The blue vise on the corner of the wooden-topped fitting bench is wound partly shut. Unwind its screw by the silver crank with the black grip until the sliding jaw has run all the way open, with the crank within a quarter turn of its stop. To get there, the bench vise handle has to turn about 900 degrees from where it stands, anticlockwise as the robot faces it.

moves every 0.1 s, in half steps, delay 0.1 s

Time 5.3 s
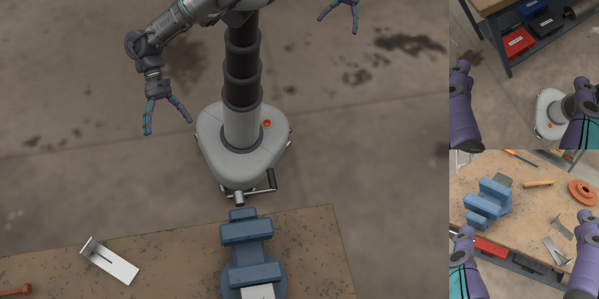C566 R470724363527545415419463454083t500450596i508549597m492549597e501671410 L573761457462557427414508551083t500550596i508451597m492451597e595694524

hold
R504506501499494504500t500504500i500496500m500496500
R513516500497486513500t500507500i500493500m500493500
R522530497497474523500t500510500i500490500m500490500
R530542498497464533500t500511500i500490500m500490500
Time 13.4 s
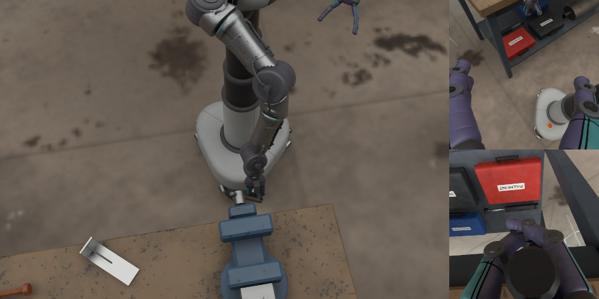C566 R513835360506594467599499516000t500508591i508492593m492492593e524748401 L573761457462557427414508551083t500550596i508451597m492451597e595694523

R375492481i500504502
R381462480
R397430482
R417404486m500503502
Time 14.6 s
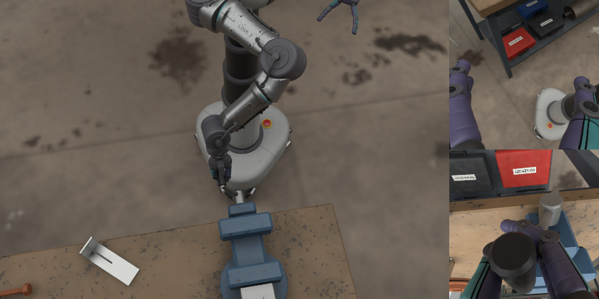C566 R500789358507594466599498516000t500512587i508486589m492487590e531718399 L573761457462557427414508551083t500550596i508451597m492451597e595694523

R618530519t500509493m500491493
R606560517i500491494
R581588513t500510492i500491493m500491493
R555606510t500506496i500495497m500495497
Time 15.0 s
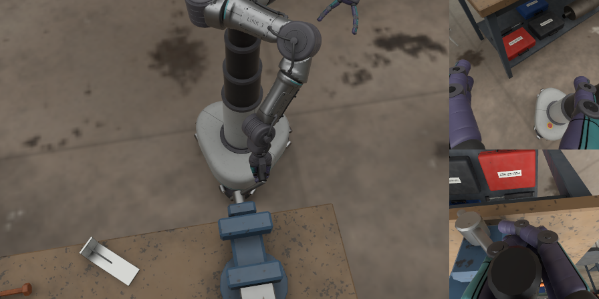C566 R525800362507594466599498516000t500513587i508486589m492486589e540721411 L573761457462557427414508551083t500550596i508451597m492451597e595694523

R522616505t500500501i500501500m500500501e485594496
R488620499t500484508i500517507m500516507e469604488
R453610491t500484507m500516506e452602483
R426594487t500492504i500507504m500506503
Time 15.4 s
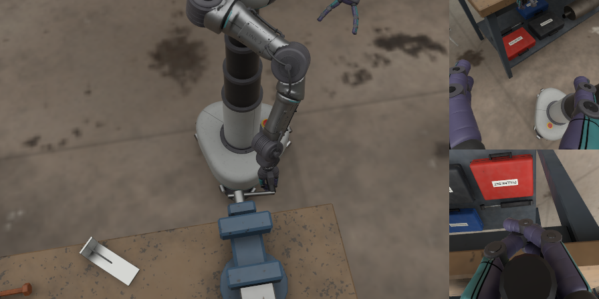C566 R525825362507594467599498516000t500507591i508493593m492493593e534742409 L573761457462557427414508551083t500550596i508451597m492451597e595694523

R398568484
R381540480
R375506478
R378474478i500502501
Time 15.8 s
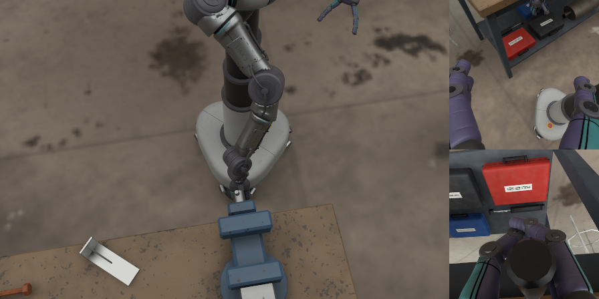C566 R502835358507594467599499516000t500505592i508494594m492494594e521754404 L573761457462557427414508551083t500550596i508451597m492451597e596694523

R394444483t500497502
R414422486
R441418491
R464422494
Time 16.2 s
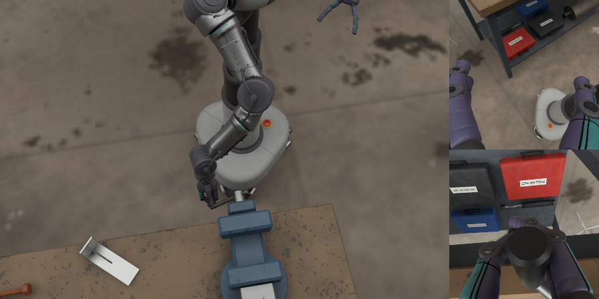C566 R484822355507594467599499516000t500506593i508494594m492495595e518750397 L573761457462557427414508551083t500550596i508451597m492451597e596694523

R480440497
R490460500
R494478501i500502502
hold
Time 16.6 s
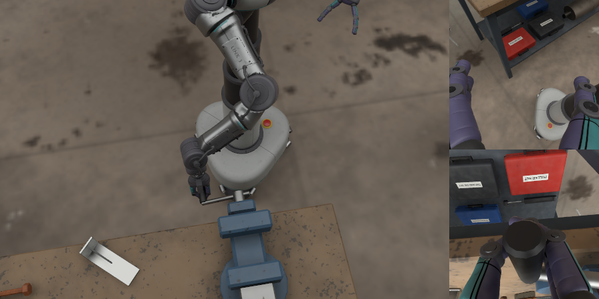C566 R482813355507594467599499516000t500506593i508494594m492495595e519745395 L573761457462557427414508551083t500550596i508451597m492451597e596694523

hold
Rt500497501
hold
hold
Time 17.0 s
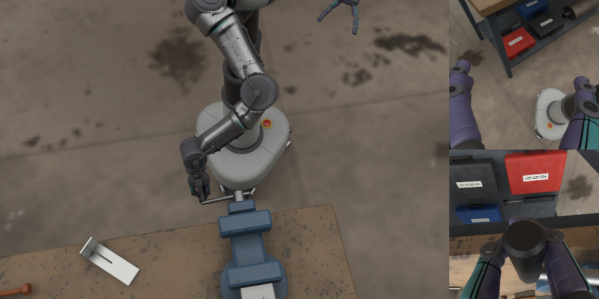C566 R482813355507594466599499516000t500506592i508493594m492495595e519745395 L573761457462557427414508551083t500550596i508451597m492451597e595694523

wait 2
Rt500495503i500504502m500503502
R498498503t500484505i500517505m500516505
Rt500470506i500533505m500531505e502506504
R498498506t500460504i500541503m500540502
R499498507t500463503i500538502m500540501
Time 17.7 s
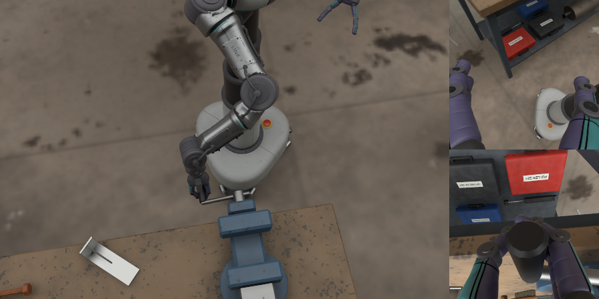C566 R481813356507594466599499516019t500485597i508515599m492516600e519746396 L573761457462557427414508551083t500550596i508451597m492451597e595694523

R500500510t500477498i500522498m500523497
R498498519t500490498m500509498
R496496530
R495492552
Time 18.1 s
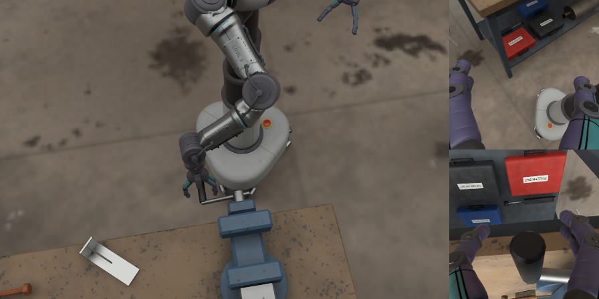C566 R481812360507594466599498516062t500463596i508536598m492537598e521746397 L573761457462557427414508551083t500550596i508451597m492451597e595694523

R496486573
R502476588
R508468593
R515460588m500499499
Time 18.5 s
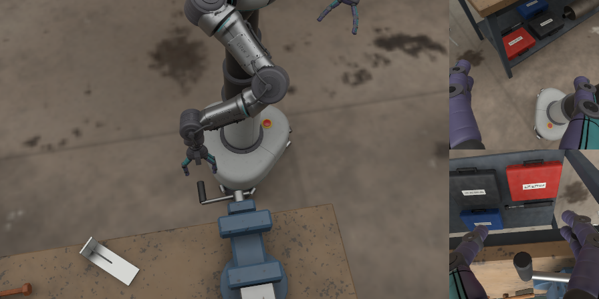C566 R481807378507594466599498516063t500463596i508537597m492537598e528745403 L573761457462557427414508551083t500550596i508451597m492451597e595694523

R521456577e540484537
R522462556i500499499e532484533
R518474535
R508486516
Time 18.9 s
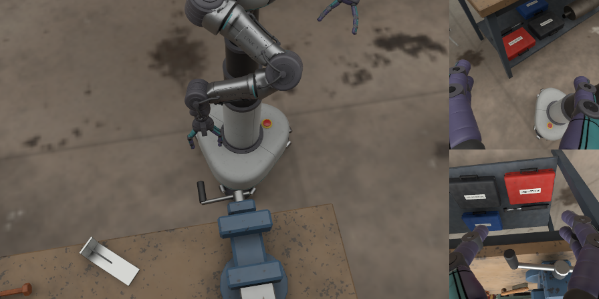C566 R485799390507594466599499516061t500463596i508536597m492536597e535741409 L573761457462557427414508551083t500550596i508451597m492451597e596694523

R502496504
R500500500
hold
hold
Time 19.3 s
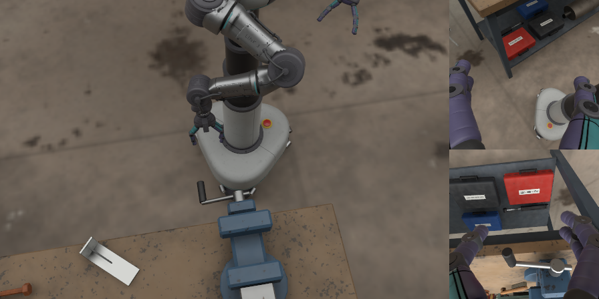C566 R486799391507594466599498516061t500463596i508536596m492536597e535741410 L573761457462557427414508551083t500550596i508451597m492451597e596694523

hold
hold
hold
hold
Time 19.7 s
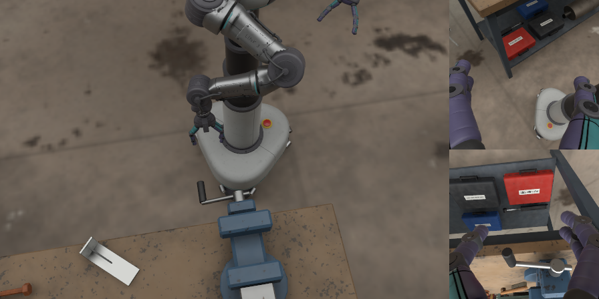C566 R486799391507594466599498516061t500463596i508536596m492536597e535741410 L573761457462557427414508551083t500550596i508451597m492451597e596694523

hold
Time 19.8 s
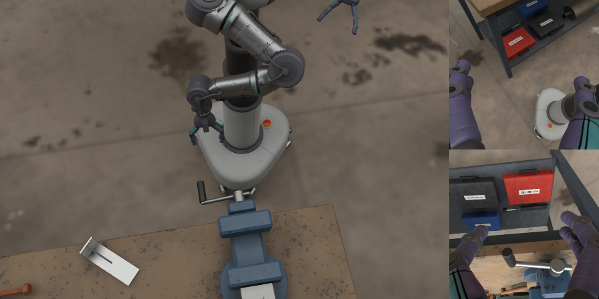C566 R486799391507594466599498516061t500463596i508536596m492536597e535741410 L573761457462557427414508551083t500550596i508451597m492451597e596694523

hold
hold
hold
hold
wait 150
done
